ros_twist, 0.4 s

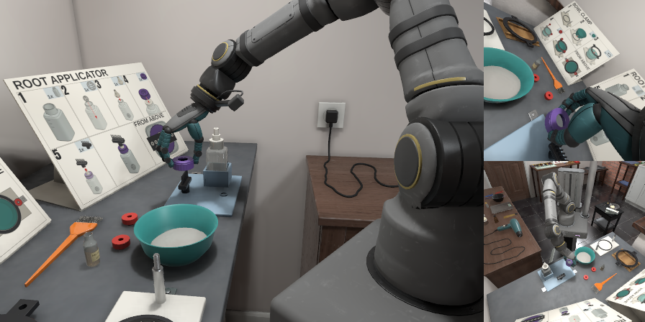R 508 74 113, 0 0 -100, 50 87 0, 35, tips 12 15 105, 20 62 105, 5 62 105. Base. Camera -40 439 357, 67 -65 -36, -70 -72 0

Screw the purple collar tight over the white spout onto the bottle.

twist: {linear: {x: 0.041, y: -0.113, z: 0.124}, angular: {x: 0.00, y: 0.00, z: 0.19}}
gripper: {position: 0.020}
thumb: {thumb_x: 0.000, thumb_y: 0.000, thumb_z: 0.000}
index: {index_x: 0.000, index_y: 0.000, index_z: 0.000}
middle: {middle_x: 0.000, middle_y: 0.000, middle_z: 0.000}
cmd_vel: {linear: {x: 0.000, y: 0.000}, angular: {z: 0.000}}
